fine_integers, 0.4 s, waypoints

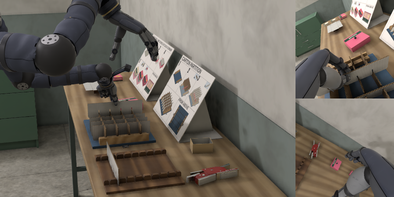R 558 -69 463, 0 0 -100, 100 0 0, 96, tips 15 -12 123, 21 106 124, 4 106 125, -13 107 122, -28 104 102. L 500 570 112, 25 15 -96, 19 -98 -10, 0, tips 15 -42 124, 24 -54 125, 7 -55 125, -10 -42 56, -22 -42 51. Base. Camera 509 -1454 789, 6 95 -31, 100 -7 -1
55781,-6925,46297,-22215,-22213,4,9600,1492,-1205,12306,2112,10565,12424,394,10633,12532,-1256,10668,12163,-2816,10436,10223,49993,57034,11169,-29718,-2702,-4015,0,1520,-4154,12406,2352,-5440,12549,693,-5470,12472,-1004,-4219,5616,-2186,-4165,5105,0,0,0

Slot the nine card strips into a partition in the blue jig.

55802,-6846,46323,-22215,-22213,5,9600,1492,-1200,12307,2112,10562,12425,393,10631,12533,-1256,10666,12164,-2816,10434,10224,50004,57120,7127,-29797,-2772,-3989,16,1703,-5778,11755,2175,-4565,12217,605,-4746,12119,-1053,-4171,5678,-2115,-4085,5170,-1,1,2
